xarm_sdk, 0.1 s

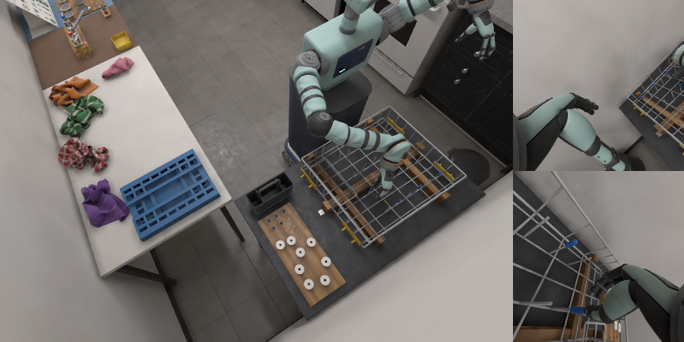R 592 -258 1002, -17 -30 -94, 87 -50 0, 20, tips 11 23 104, 20 56 106, 6 56 106. L 437 152 1366, 0 0 -100, -100 0 0, 81, tips 13 10 103, 18 -89 104, 3 -90 105. Base. Camera 773 -806 2101, -42 16 -89, 52 85 -10
right.set_servo_cartesian([591.7, -257.7, 1002.3, 179.7, 20.3, 60.0])
right.set_gripper_position(211)
right.move_thumb(10.9, 23.0, 104.4)
right.move_index(20.0, 55.9, 105.6)
right.move_middle(5.7, 55.5, 105.5)
left.set_servo_cartesian([436.7, 152.2, 1366.3, -179.9, 0.0, -89.9])
left.set_gripper_position(850)
left.move_thumb(12.7, 10.3, 103.3)
left.move_index(17.8, -89.0, 104.3)
left.move_middle(3.4, -89.5, 105.2)
base.move(0.0, 0.0, 0.0)

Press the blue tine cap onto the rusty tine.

right.set_servo_cartesian([591.0, -258.2, 990.3, 179.9, 20.3, 60.0])
right.set_gripper_position(214)
right.move_thumb(12.8, 22.9, 104.6)
right.move_middle(5.6, 55.3, 105.5)
left.set_servo_cartesian([436.6, 153.0, 1366.0, -179.9, 0.1, -89.9])
base.move(0.1, 0.0, 0.0)
